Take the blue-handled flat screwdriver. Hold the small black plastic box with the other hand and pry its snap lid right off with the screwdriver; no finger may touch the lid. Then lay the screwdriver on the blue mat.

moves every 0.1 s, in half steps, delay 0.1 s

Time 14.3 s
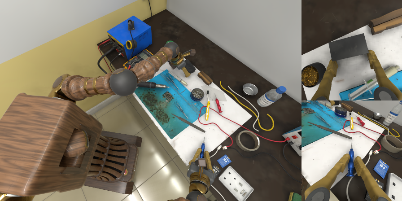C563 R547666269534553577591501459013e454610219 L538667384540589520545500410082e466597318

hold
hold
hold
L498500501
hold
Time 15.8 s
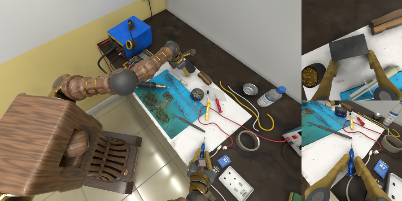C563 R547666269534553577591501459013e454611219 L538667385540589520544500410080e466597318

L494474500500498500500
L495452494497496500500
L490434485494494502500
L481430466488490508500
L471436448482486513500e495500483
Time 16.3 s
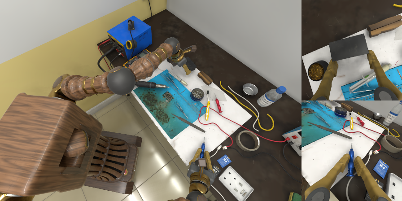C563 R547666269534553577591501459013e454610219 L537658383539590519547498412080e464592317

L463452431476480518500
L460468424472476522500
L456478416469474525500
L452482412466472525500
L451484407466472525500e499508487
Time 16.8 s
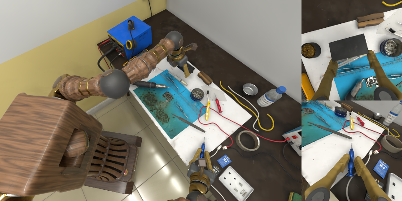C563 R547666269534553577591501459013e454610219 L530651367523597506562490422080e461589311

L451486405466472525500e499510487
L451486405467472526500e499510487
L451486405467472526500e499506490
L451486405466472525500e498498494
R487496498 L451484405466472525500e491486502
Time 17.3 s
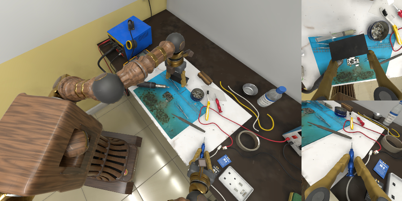C563 R547666269534553577591501459013e454611219 L520648348507599487578486439080e457587306

R487482498 L450484403466472525500e486474512
R486464499 L453482403466472525500e483466520
R476446503502498499500 L451482405466472525500e481462524
R457440508503496497500 L452482406466472525500e483462529
R424454516507494496500 L452484406466472525500e484464533
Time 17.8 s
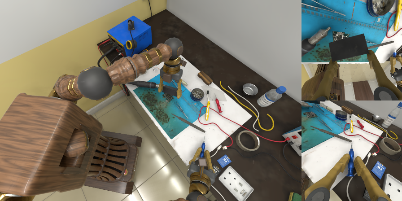C563 R545660270534553578592500460013e452604219 L511645328496593464591489460080e450577306

R393472527510492496500 L455486409466472525500e486470536
R369488532511488498500 L460494421469474522500e495478539
R359494536511486498500 L467506435472478519500e504488541
R354498537511486498500 L478530453476482515500e521502543
R357500537511486498500 L485550468482484513500e536518535
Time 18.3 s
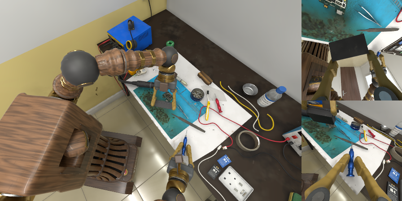C563 R523657275530547583594501466013e445588212 L505645314490583445597496477080e444570311

R370500540511486498500 L490558482487488509500e545530527
R390502538509488498500 L493552492492492507500
R423504543507492499500 L496538501495496504500
R454506548 L498528507498498501490
R480508550
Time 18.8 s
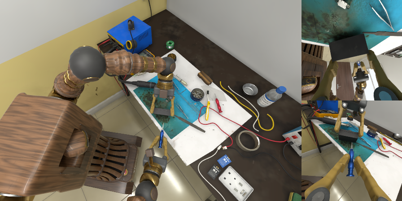C563 R501657283524541588596501473013e439583201 L503655311489578438599500483080e448571316

R494508545
R498504531 L497502503
hold
hold
hold
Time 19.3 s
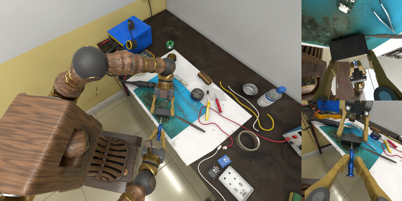C563 R500658290524541588596502473013e441585204 L503656311489577438599500484079e449572317

R499502511
R502502520 L497504503
R502504527500498500500
R504504529e519522539
R502504527e517520538
R501504523e515520532
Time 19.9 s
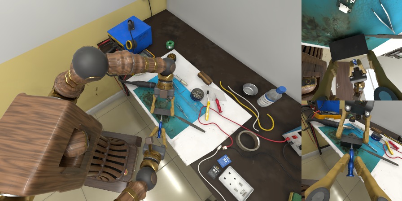C563 R501659294523541588597502474013e443586207 L503656311489577438599500484079e449572317

R500502521e515520527
R500500518e513520524
R499498517e513518524
R499496517e511516525
R499492517e510514523
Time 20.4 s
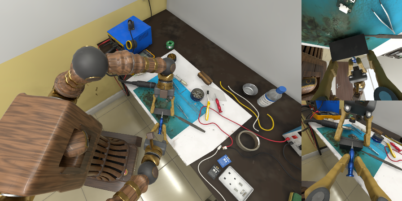C563 R502659298523541588597502474013e444587210 L504656311489577438599500484079e449572317

R499492517e510514523
R500490518e511514525
R502490520e511516525
R500490518e511516522
Re512518516
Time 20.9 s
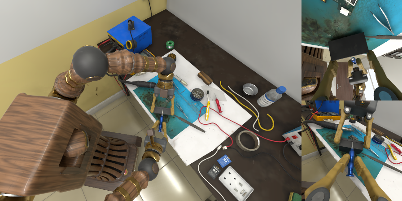C563 R502658301523541588597502475013e443586213 L504656312490578438599500484079e449572317

hold
hold
hold
R495498486
R492498470
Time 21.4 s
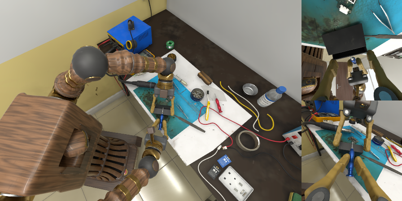C563 R502657302523541588597502474013e444586214 L504656312490578438599500484079e449572317

R488494447
R483494432
R484490421
R483492417 L496504498499500498504
R486492430e491496471 L496498495
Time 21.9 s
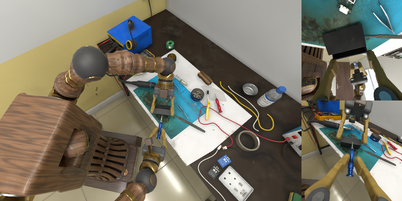C563 R500656290523541588597502474013e441584206 L504656312490578438599500484079e449572317

R488494447e495500483 L495488491499500498506
R492496470e503506497 L495478491
Re510512505 L495464497
L497456505
L499450517
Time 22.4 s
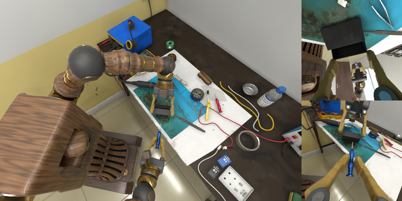C563 R499655281523541588597502474013e438581200 L503653310490577438599500484080e447571316

L502444530503504497500
L504442541507506496500
L509452553512510492500
L514464562516514488500e526518517
L522484568521518484500
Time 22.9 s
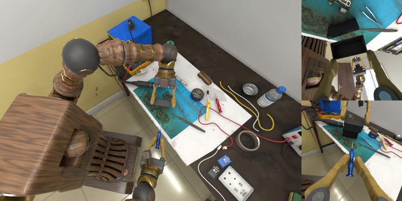C563 R499655281523541588597502474013e438581200 L505642318490580441598498480080e444568319

L528500574527522479500
L534510579531526478500
L536514583533528477500
L538516583533528477500
L538518583531528475500
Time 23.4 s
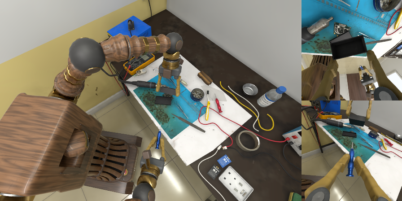C563 R499656281523541588597502474013e438581200 L511643333493591459592490463080e447569322

L538518583533528474500e542536511
L538518586533526474500e540538510
L538518586534526475500
L538516583534526475500
L538516583534528475500
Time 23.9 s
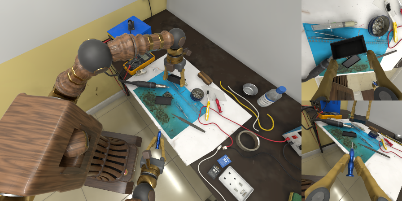C563 R499656281523541588597502474013e438581200 L521647353505598484579486441080e451573325

L538514583533528474500
L540516585531528475500
R497500503 L540516585533528477500
R506500510497500500500 L540516585533526477500
R520500523494498500500 L539514580534526475500
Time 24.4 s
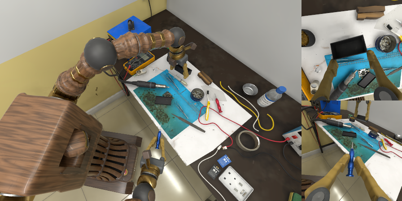C563 R499656281523541588597502474013e438581200 L529650368519598502565489425080e453574328

R541502544490494501500 L535514573533526474500
R557504562486492502500 L530520564531526475500
R569508573483490502500 L524536551525522480500e531534518
R567514574482490500500 L517552541519516486500e537542518
R550530557486492499500 L510560526513512491500e539546514
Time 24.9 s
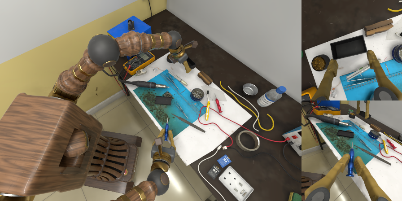C563 R510657291517549586598501479013e441583214 L536655382536592517549497413080e455575333

R529542536 L503560513509508492500
R509544516 L498548504506504495500
R501536504 L496534501
L496520501
R496508498500500500521 L496508501500500500514
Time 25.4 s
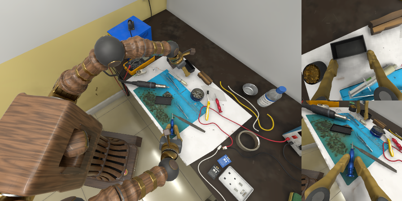C563 R515665298515553583598500482013e446592225 L537666384540589521545500411080e458579335

hold
R496500498
hold
L496498501
hold
hold
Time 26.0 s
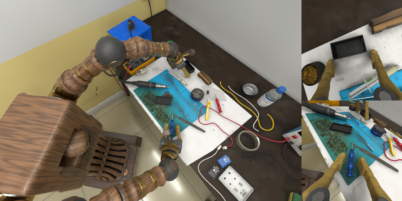C563 R515665297515553583598500482034e447592225 L537667384540589521545500411094e458579336

R494486490 L492484499
R490472479 L486468496
R484452469 L478446493
R473436466 L468430488
R457418469 L454416484
R441404475e457438487 L440408480
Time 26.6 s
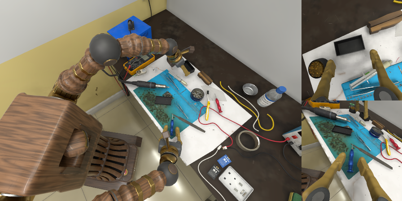C563 R513658293515553583598500482034e442584221 L534659383540589521545500411094e452573333

R435402480 L433406479
R437410486 L435414480
R450430488 L449432484
R464448492 L461452489
R478470496 L478472496
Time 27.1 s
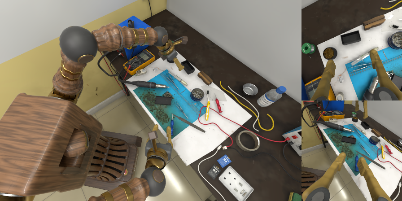C563 R502640289516553583598500482034e429569218 L523642379541589521545500411094e440563326

hold
L494496500
hold
hold
hold
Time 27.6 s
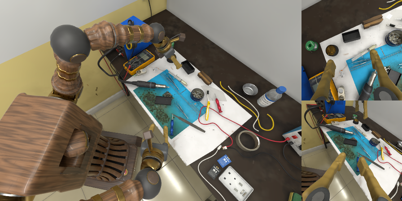C563 R500638289515553583598500482034e428568218 L521639378540589521545500411094e438562325

hold
hold
hold
hold
hold
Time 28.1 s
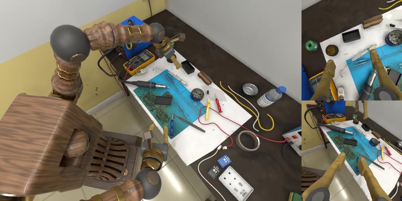C563 R500638289515553583598500482034e428568218 L521639378540589521545500411094e438562325

done
